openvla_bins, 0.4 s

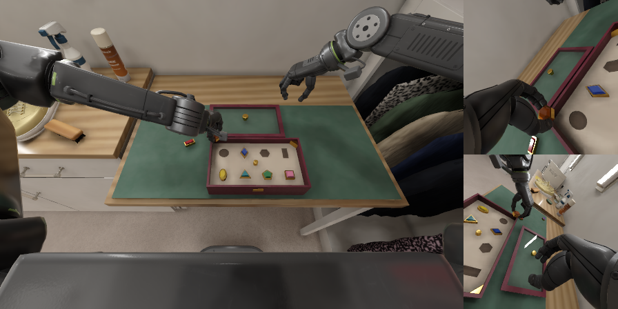R 179 -168 506, 0 54 84, -94 -29 18, 29, tips 13 18 104, 20 60 105, 5 61 105, -9 34 56, -18 33 50. L -53 -63 549, 1 51 86, -29 82 -49, 24, tips 12 -20 104, 20 -57 106, 6 -57 106, -8 -33 49, -18 -33 44. Base. Head 0 57. Camera 538, 0 -54 -84

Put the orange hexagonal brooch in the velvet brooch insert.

129 128 129 128 128 128 93 128 128 128 128 128 128 128 128 128 128 128 128 128 128 128 200 142 122 128 171 196 30 128 128 128 128 128 128 128 128 128 128 127 127 128 127 128 128 128 128 128 128
